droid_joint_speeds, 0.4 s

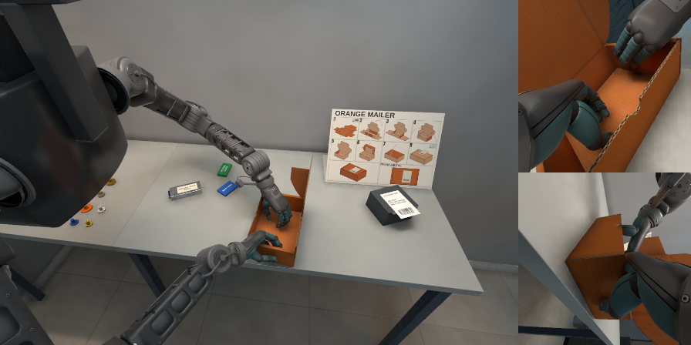R joints 26 32 -71 102 -11 -29 2, 489 14 884, 73 1 -69, 15 97 17, 3, tips 10 35 123, 21 51 125, 5 54 124, -13 56 122. L joints 17 44 -44 104 44 -48 5, 483 159 867, -3 -6 -100, -80 60 -1, 28, tips 15 -25 124, 21 -69 125, 4 -67 124, -12 -69 122. Torso joints 465. Base. Camera 506 -424 1607, -9 75 -66, 99 10 -2

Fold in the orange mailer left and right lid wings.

[-0.14, -0.05, 0.09, -0.05, -0.24, 0.06, 0.05, 1.00, 0.000, 0.000, 0.000, 0.000, 0.000, 0.000, 0.000, 0.000, 0.000, 0.000, 0.000, 0.000, -0.01, 0.01, 0.00, 0.01, 0.00, 0.00, 0.01, 0.69, -0.002, 0.001, 0.002, 0.000, 0.000, 0.000, 0.000, -0.005, 0.002, 0.000, 0.000, 0.000, -0.002, 0.000, 0.000, 0.000]
